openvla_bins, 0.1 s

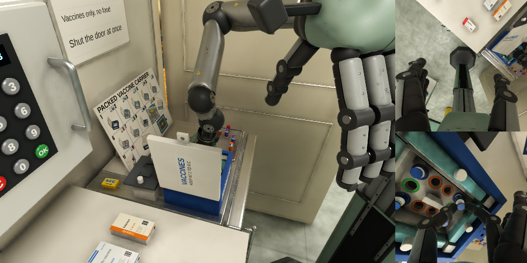R -1 107 867, -18 61 78, -45 -75 48, 12, tips 0 -16 145, 23 97 133, 0 14 147, -23 95 136. L 126 -9 260, 0 82 57, -31 -54 78, 126, tips 0 76 145, 23 -74 147, 0 -74 147, -23 -74 147. Base. Camera 665, 1 -82 -57

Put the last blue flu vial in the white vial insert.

128 129 128 128 128 128 0 128 128 128 128 128 128 128 128 128 128 128 128 128 128 128 128 128 128 255 128 128 128 128 128 128 128 128 128 128 128 128 128 128 128
